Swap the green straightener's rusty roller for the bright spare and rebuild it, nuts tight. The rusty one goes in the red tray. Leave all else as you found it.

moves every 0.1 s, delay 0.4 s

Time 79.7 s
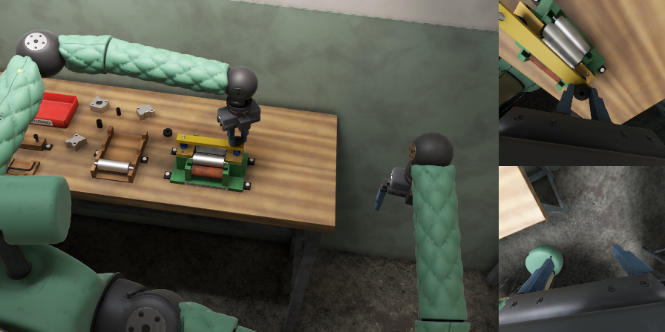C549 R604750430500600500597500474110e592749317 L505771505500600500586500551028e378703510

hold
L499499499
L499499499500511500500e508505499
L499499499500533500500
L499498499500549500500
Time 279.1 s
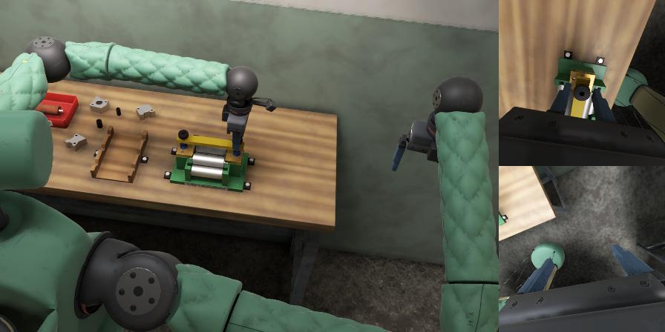C549 R604712430500600500597500474110e592712317 L505772505500600500492500400040e378714517

L499500499500446500500
L500497499500445500500e508503497
L498499499500446500500
L498498499500445499500e507504498
L498498499500446499500
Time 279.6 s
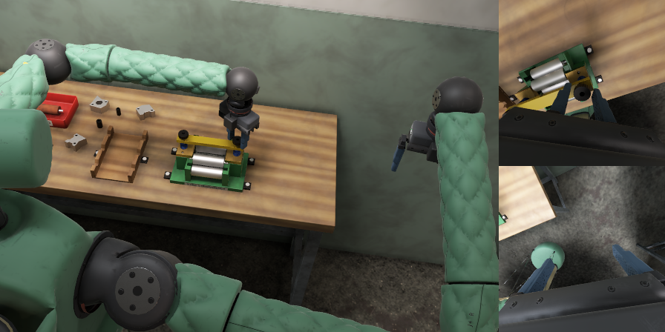C549 R604712430500600500597500474110e592711316 L505772505500600500580500440040e378715517

L499498500500445500500
L499498500500446500500e508506497
L499499499500452500477
L498498499500473500500
hold
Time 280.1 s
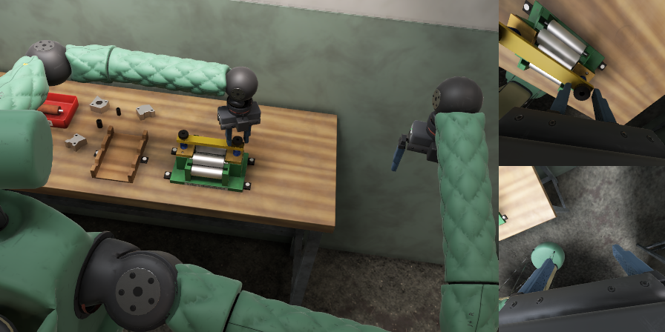C549 R604712430500600500597500474110e592712317 L505771505500600500593500536040e378716517

hold
hold
hold
hold
hold
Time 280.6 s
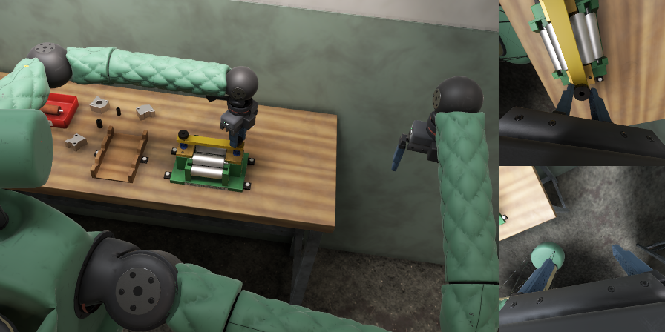C549 R604712430500600500597500474110e592711317 L505772505500600500560501580028e378718517

L499498500501522500500
L499498500500545500500e506497498
L499498499500553499500
L499498500500554499500
L499498500500554500500e506498498
L499498500500555500500
L499498499500555499500e507498498
L499498499500554499500
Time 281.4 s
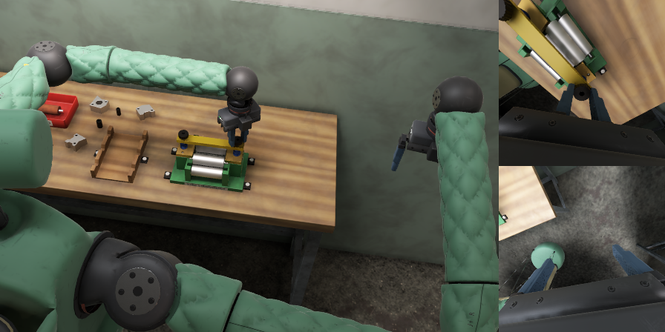C549 R604712430500600500597500474110e592711317 L505772505500600500592500538028e378717517

L499498499500553500500
L499498499500553500500e506499498
L499498499500554499500
L499498500500555500500
L499498500500554500500e506499498
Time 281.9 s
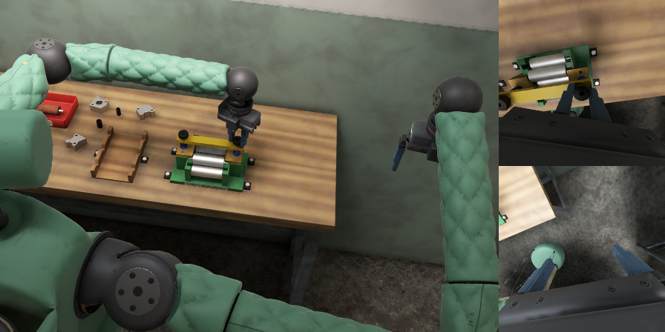C549 R604712430500600500597500474110e592711317 L505772505500600500581500441028e378715517

Re501494503 L499498499500554500500
L499498499500555500500
L499498499499555500500
L499498499499554500500
L499498499500555500500e506501498
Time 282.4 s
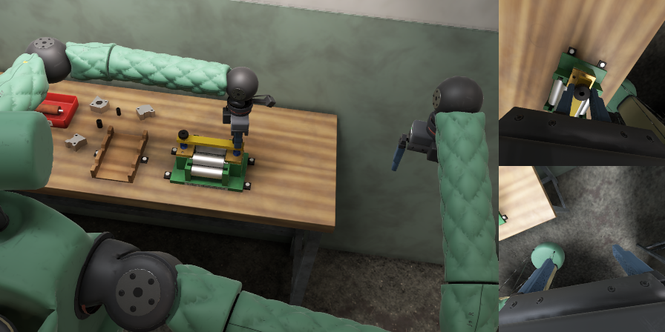C549 R604712430500600500597500474110e592712317 L505772505500600500494500400028e378714517

L499498499500554500500
L499498499500555500500
L499498499500555500500e507501497
Re501495503 L499498499500554500500
L499498499500554500500e506499498
